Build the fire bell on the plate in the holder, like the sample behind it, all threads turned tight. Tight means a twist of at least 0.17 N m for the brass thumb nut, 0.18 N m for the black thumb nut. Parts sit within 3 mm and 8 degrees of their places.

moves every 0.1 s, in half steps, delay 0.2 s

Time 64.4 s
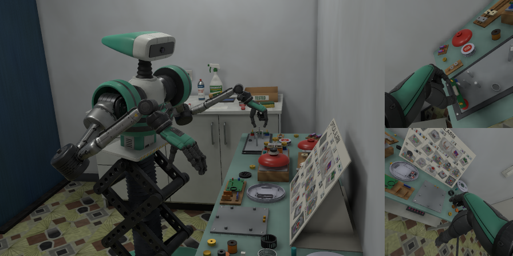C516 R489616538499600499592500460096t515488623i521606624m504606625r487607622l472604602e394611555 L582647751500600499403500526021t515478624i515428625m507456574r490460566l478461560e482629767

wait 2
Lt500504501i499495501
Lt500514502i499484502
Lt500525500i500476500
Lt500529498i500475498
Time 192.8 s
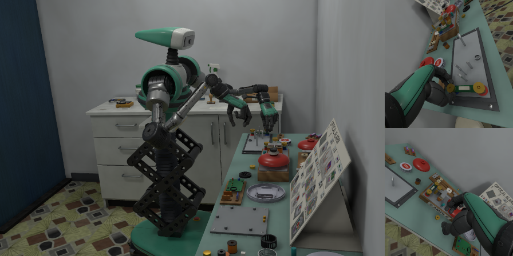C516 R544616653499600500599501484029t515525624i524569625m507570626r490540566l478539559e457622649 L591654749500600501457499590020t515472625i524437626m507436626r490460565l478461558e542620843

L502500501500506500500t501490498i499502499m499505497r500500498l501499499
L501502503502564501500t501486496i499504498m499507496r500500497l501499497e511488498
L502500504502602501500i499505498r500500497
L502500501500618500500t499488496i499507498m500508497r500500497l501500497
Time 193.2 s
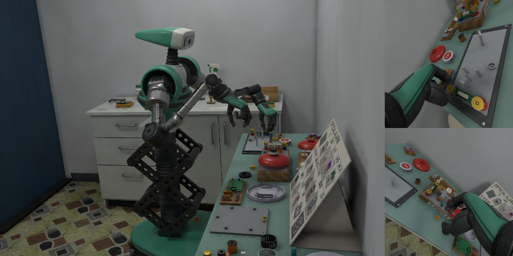C516 R544616653499600500599501484029t515525624i524569625m507570626r490540566l478539559e457622649 L591654749500600501453499589017t516469624i524438625m506437626r490460564l479461558e542620843

L503498499500622500500r500500497
L503498499499624502500r500500497l500500498
L503498499497608501500t499493499i499504499m500505499r500500499
L501498498497566501500t500499500i500501500m500501500r500500501l500500501
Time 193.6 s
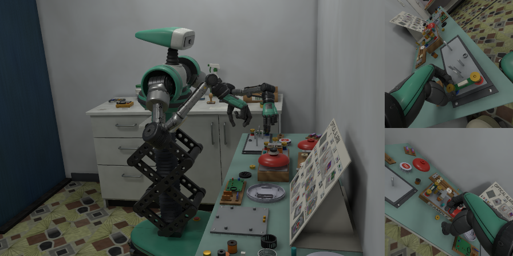C516 R544616653499600500599500484029t515525624i524569625m507570626r490540566l478539559e457622649 L591654749500600502533499594016t517469624i524438625m506437625r490460561l479460555e549615832

L501498498500508500500t500501500i500499500m500499500
L500500500500444500500i500498500m500498500
L501500503500400500500t499501500i500498500m500497500r500500501
L498500503500382500500t499502500i500497500m500497500
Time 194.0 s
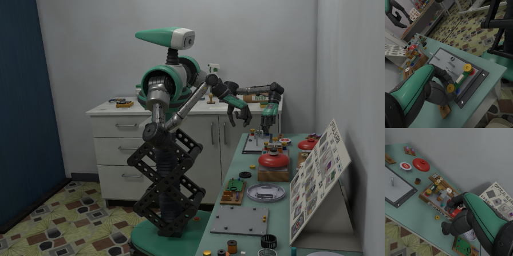C516 R544616653499600500599501484029t515525624i524569625m507570626r490540566l478539559e457622649 L591654749500600501552499586019t518471625i524437625m506436626r490460562l479461556e551613826

L497498501500380500500t498500500i500501500m500506500r500500504l500500504
L497498498497382501500t498496499i499503499m500504499l500500503
L498498499497392501500t499490498i499506499m500505498r500500501l500500501
L500498500498430499500t501486496i499507498m499506496r500500497l500500497
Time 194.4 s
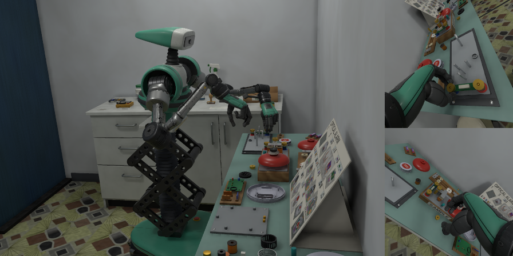C516 R544616653499600500599501484029t515525624i524569625m507570626r490540566l478539559e457622649 L591654749500600501464499593020t516471624i524435625m507436626r490460565l479461559e543619843

L500498500500480500500l501500497
L500500500500542500500m500506498r500500497
L502500501502590501500t502492498i499504499m500503499r500500497l501499498
L503500499500614500500l500500498
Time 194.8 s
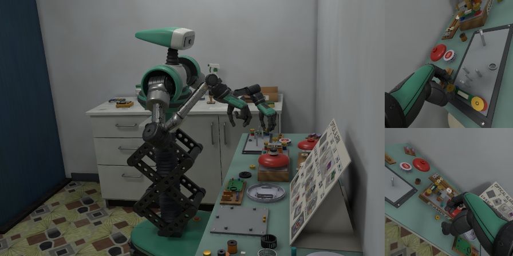C516 R544616653499600500599501484029t515525624i524569625m507570626r490540566l478539559e457622649 L591654749500600501448499585017t515468624i524437625m506437625r490460562l479461556e542620844

L501500498500618500500t500491498i499506499m500504499r500500497l500500498
L501500498500622500500t499489497i499507498r500499497l500500498
L498500499499620502500t499491497i499506498r500500498
L498498499499584502500t500497499i500502499m500501499r500500501l501500500
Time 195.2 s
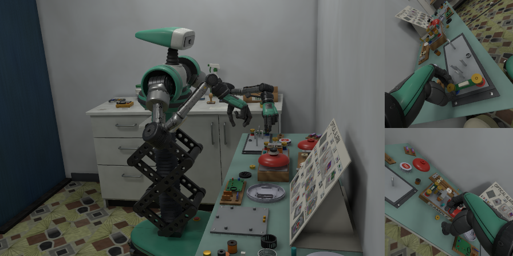C516 R544616653499600500599500484029t515525624i524569625m507570626r490540566l478539559e457622649 L591654749501600501525499597017t517468624i524436625m506437625r491460559l479460553e548615835

L498498499499534502500t500501500i500499500m500499500l500500501
L499500502502466501500t500501500i500498500m500498500
L499500502502412501500t500501500i500497500m500497500l500500501
L498500503501386498500t500502500i500497500m500497500
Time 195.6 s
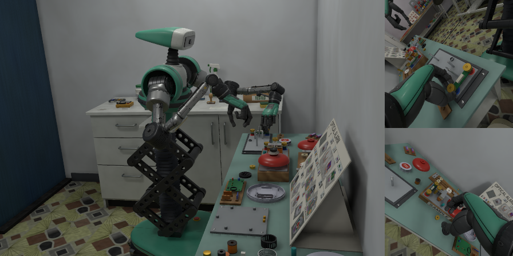C516 R544616653499600500599501484029t515525624i524569625m507570626r490540566l478539559e457622649 L592654749500600500551500586020t517471624i524435625m506437625r491460559l479460554e551613828

L497498501498380499500t499500500i500501500m500501500r499500507l500501506
L497498498498382499500i500504500m500504500e461530548
L497500498500384500500t499500500
L500498500498412499500i500505500m501500500e477530502
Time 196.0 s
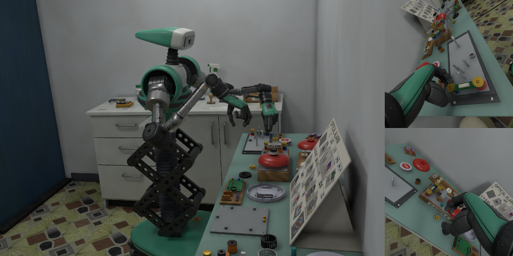C516 R544616653499600500599501484029t515525624i524569625m507570626r490540566l478539560e457622649 L591654749500600501472499596021t516471624i524434625m506436625r490460565l479461559e543619843

L502498501498456499500t500499500i499500500m501500500
L502500501500518500500t500493499i499501500m500503499r500500499l501500499
L502502501502574501500t501489498i499502499m499505499r500500497l501500497
L502502501502610501500t500492498m500503499
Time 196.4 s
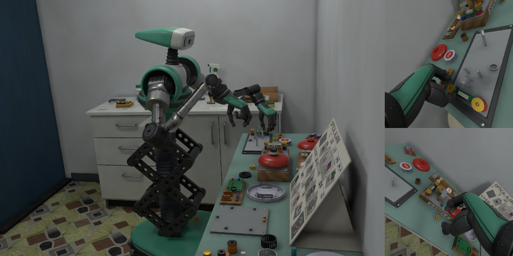C516 R544616653499600500599501484029t515525624i524569625m507570626r490540566l478539559e457622649 L591654749500600500439500579021t515472624i524436626m507436625r490460566l478461560e540623843

L502500501500622500500t500493498i499505499m500503499r500500497l501500497
L500500500500626500500t499492497i499506498m500504498r500500497l501499497
L501500498499624502500t499491497i499507498
L498498499499596502500t499490497i499508498m500505498r500500497l500500498
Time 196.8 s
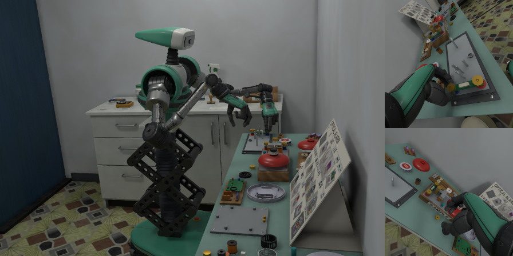C516 R544616653499600500599501484029t515525624i524569625m507570626r490540566l478539559e457622649 L591654749500600501519499598017t516469624i523436626m506438625r490460562l479461556e547617836

L498498499497548501500r500499497l500500498
Lt500489497l500500498
Lr500499497l500499498
Lt500489497i500506498
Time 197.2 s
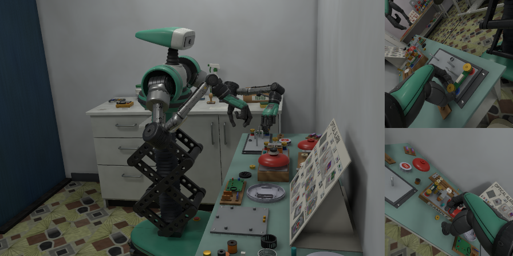C516 R544616653499600500599501484029t515525624i524569625m507570626r490540566l478539559e457622649 L591654749500600500558500581017t516469624i523437625m506438625r490459559l479460553e551613826

L500500500503502499500t500495499i500503499m500502499r500500499
L498498499502504501500t500501500i499500500m500499500r500500501l500501501
L497500501500474500500i499499500r500500502
L499500502500424500500t500501500i500498500m500498500
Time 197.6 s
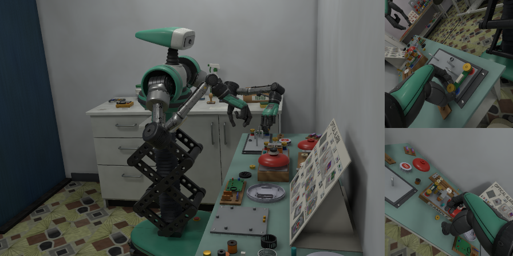C516 R544616653499600500599501484029t515525624i524569625m507570626r490540566l478539559e457622649 L591654749500600501559500581018t516470624i524436625m506438625r490459557l478460552e552613825

L498500503501390498500t500501500i500497500m500497500
L499498502500380500500t500502500i500496500m500497500
L497498501498382499500t499500500i500505500m500499500r500501507l501500506
L498498499498382499500i501505500
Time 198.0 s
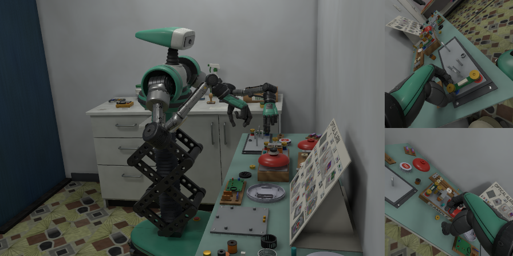C516 R544616653499600500599501484029t515525624i524569625m507570626r490540566l478539560e457622649 L591654749499600502499498600024t515472624i523433625m506434625r490459559l478461553e545618839

L498498499498402499500i501505500m500499501
L501498498498442499500t501497499i500501499m500501500
L500500500500498500500t501493499i499503499m500503499r500499499l500500499
L500500500500560500500t501488497i499505498m500505498r500500497l500500497
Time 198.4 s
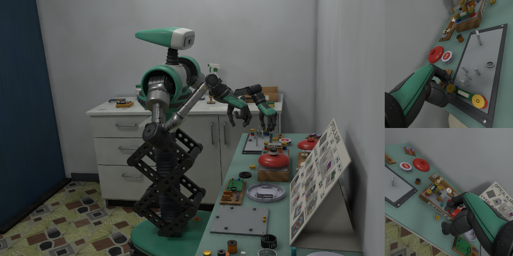C516 R544616653499600500599501484029t515525624i524569625m507570626r490540566l478539559e457622649 L591654749499600500438499579021t515472624i524437626m506434625r490460566l479461559e541621843

L502500501500600500500t500495499i499503499m500502499
L503500502500616500500t500495499m500502499r500500497l501500497
L503500499500620500500t499494498i499504499m500503499r500500497
L503500499499624502500t499492498i499505499r500500497l501499498
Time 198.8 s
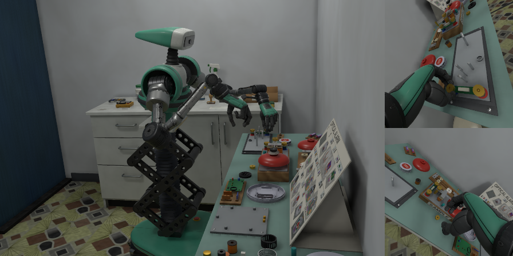C516 R544616653500600500599500484029t515525624i524569625m507570626r490540566l478539559e457622649 L591654749500600502490498599018t516469624i524437625m506435624r490460563l479461556e545618841

L501498498497612501500t499495498i500503499m500502499r500500499l500500499
L501498498497570501500t500499500i500501500m500501500r500500501l500500501
L501498498499516502500t500501500i500499500m500499500
L500498500500450500500t499501500i500498500m500498500
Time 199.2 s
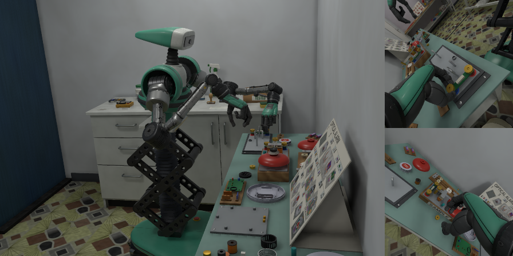C516 R544616653499600500599501484029t515525624i524569625m507570626r490540566l478539560e457622649 L591654749500600500557500582018t517470624i524437625m506436624r490460561l479460555e551613827

L500500500500402500500t499502500i500497500m500497500r500500501
L499500502500382500500
L497498501500382500500t499498501i499500500m500502501r500500504l500501504
L497498498500382500500t499496501
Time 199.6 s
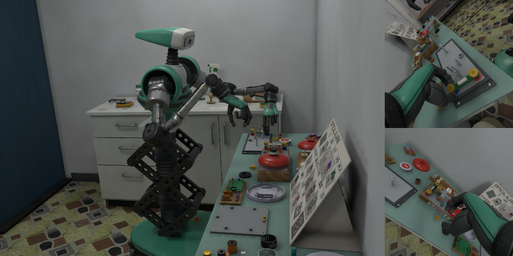C516 R544616653499600500599501484029t515525624i524569625m507570626r490540566l478539559e457622649 L591654749500600501507499600023t516472624i524434625m506433624r491460562l479460556e546617838

L497498498497388501500t499496500i500501500m500504500l500500503
L498498499498424499500t499499500i501500500m500502500
L500500500498474499500t501494498i500502499m500502499
L500502500502538501500t502489497i500504499m500503499r500500498l500500498
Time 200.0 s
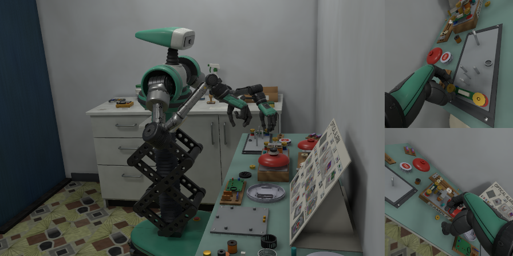C516 R544616653499600500599501484029t515525624i524569625m507570626r490540566l478539560e457622649 L591654749500600500440500580020t514470625i524435625m506436625r490460566l479461559e542620844

L500502500502588501500t503485496i499506499m500505498r500500497
L503500499502612501500t502487496l501500497
L501500498499618502500i499507498r500500497
L501500498500620500500t500488496r500500497l501499497
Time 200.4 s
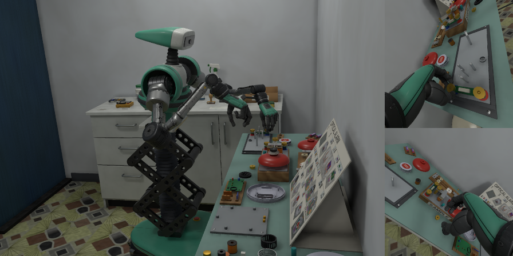C516 R544616653499600500599501484029t515525624i524569625m507570626r490540566l478539559e457622649 L591654749500600502482498598017t516468624i524435625m506437625r491460563l479461557e545617842

L499500497498620499500t500490497i499506498l500500498
L499498497497588501500t500496499i500502500m500502500r500500501l500501500
Lt500499500i500499500m500499500l500500502
L497500501500474500500t500501500i500498500m500498500l500500502
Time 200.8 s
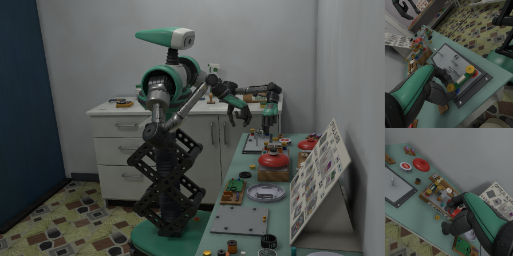C516 R544616653499600500599501484029t515525624i524569625m507570626r490540566l478539560e457622649 L591654749500600500555500583017t516469624i524436625m506438625r491460561l479461555e552612827

L499500502503416499500i500497500m500497500
L498500503501386498500t500501499i500497500m500497500
L497500501500380500500t499499500i500500501m500500501r499500503l500500503
L497498501498380499500t499500500i500505500m500504500e460532550
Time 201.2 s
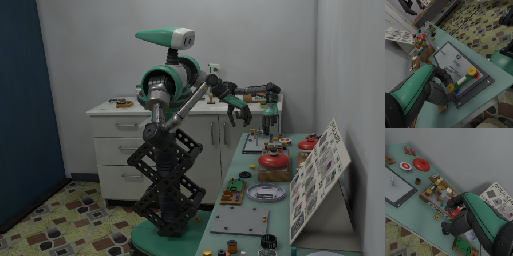C516 R544616653499600500599501484029t515525624i524569625m507570626r490540566l478539559e457622649 L591654749500600501516499599023t516471624i524433625m506435625r491460563l479461557e547616837

L498498499498382499500t499501500
L500498500498408499500i500507500m500501500
L500498500499452497500t500495499i499502499m500502499
L500500500501512498500t501490498i499503499m500504498r500499498l500500498
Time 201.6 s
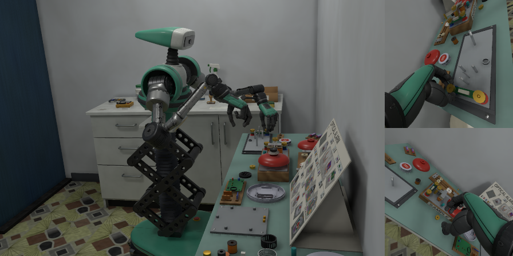C516 R544616653499600500599501484029t515525624i524569625m507570626r490540566l478539559e457622649 L591654749499600501447499585021t515472624i524437625m506437625r490460566l479461560e542620843

L501500503501570498500t501490498r500500497l501500497
L503500502500606500500i499503499
L503500502500618500500i499505499m500505499r500500497l501499497
L503500499500620500500t499490497i499507498m499506498r500500497
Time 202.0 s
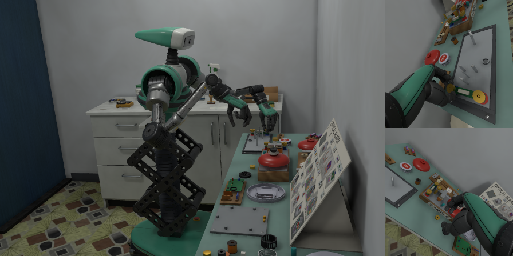C516 R544616653499600500599501484029t515525624i524569625m507570626r490540566l478539560e457622649 L591654749500600501474499596018t516469624i524437626m507436625r490460563l479461557e543619843

L503500499500622500500t498489497l500500498
L501498498499604502500r500499497l500500498
L501498498499560502500l500500498
Lr500499497l500499498
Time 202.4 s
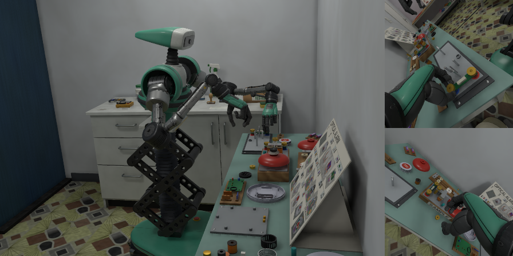C516 R544616653499600500599501484029t515525624i524569625m507570626r490540566l478539560e457622649 L591654749500600501551499586017t517469624i524437625m506437625r490460560l479460554e551613828

hold
hold
L501500498500502500500t499494498i500503499m500503499
L501500498500496500500t500499500i500501500m500501500r500500501
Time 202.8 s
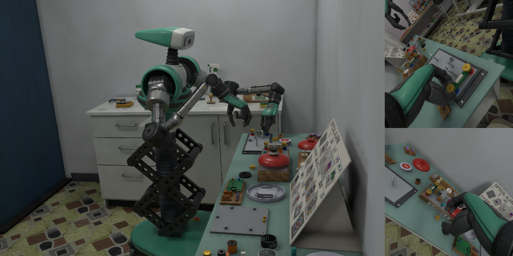C516 R544616653499600500599501484029t515525624i524569625m507570626r490540566l478539560e457622650 L591654749500600501558500581017t516469624i524438625m506437625r490459557l478459552e552613826

L500500500500456500500t500501500i500499500m500499500
L500500500501408498500t500501500i500498500m500498500
L499500502500384500500t500502500i500497500m500497500
L497498501498380499500t499497500i500501500m501502500r500501508l501502507
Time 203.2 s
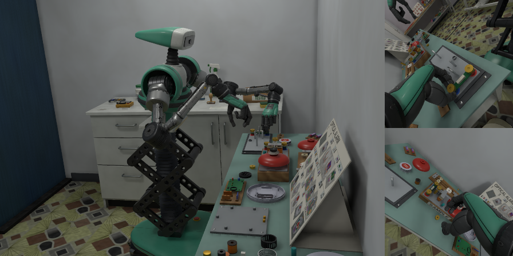C516 R544616653499600500599501484029t515525624i524569625m507570626r490540566l478539559e457622649 L591654749500600502532499595020t516471624i524436626m506436625r490459558l478459552e549615833

L497498501498382499500t499495500i500501500m501505500
L497498498498386499500
L498500499497418501500t500497499i499502499m500502499
L498500499499460502500t502492498i499505499m499504498r500499498l500499499
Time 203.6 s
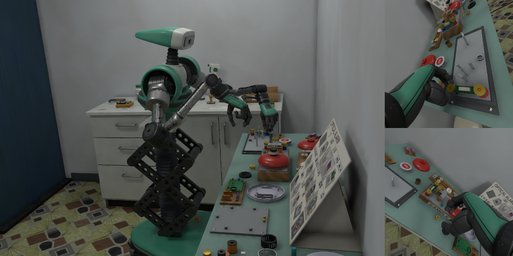C516 R544616653499600500599501484029t515525624i524569625m507570626r490540566l478539559e457622649 L591654749500600501461499592020t515470625i524436626m507436626r490460565l479461559e543618843

L500502500502524501500t503487496i499506498m499505497r500500497l500500497
L500500500503580499500t503489497r500500497l501500497
L500500500500610500500t503487497i499506499m500505498r500500497l501500497
L500500500499618502500t501487496i499507498m500505498r500500497
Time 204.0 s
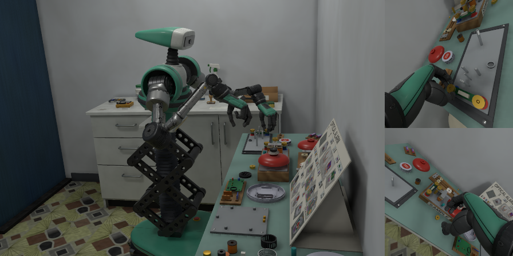C516 R544616653499600500599501484029t515525624i524569625m507570626r490540566l478539560e457622649 L591654749500600501450499587017t515469624i524437625m506438625r490460564l479461557e542620844

L500500500500620500500r500500497l500500498
L500500500500622500500t500488496l500500498
L498498499497596501500t500495498i499503499m500503499l500500499
L498498499497552501500t500501500i500500501m501500500r500500501l500500501
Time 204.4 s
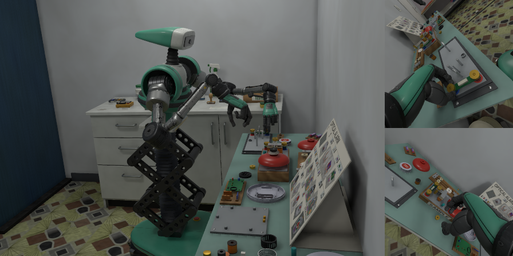C516 R544616653499600500599501484029t515525624i524569625m507570626r490540566l478539560e457622649 L591654749500600501540499592016t516468624i524437625m506438625r490460560l479461554e550614831

L500500500501488498500i500498500m500499500
L499500502503426499500t500501500i500498500m500497500
L498500503500390500500t500501500i500497500m500497500
L499498502498382499500t500503500i500497500m500496500
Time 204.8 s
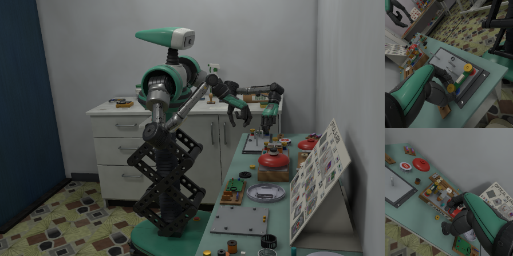C516 R544616653499600500599501484029t515525624i524569625m507570626r490540566l478539560e457622649 L591654749500600501549499587020t516471624i524435626m506437625r490460561l479461555e551613827

L500498500498382499500t499499500i500505500m500504501r500500505l500500505
L498498499498384499500t499499500m500504500
L498498499498402499500t499499500m500505500
L500498500498442499500t500497499i499502499m500501499l500500501
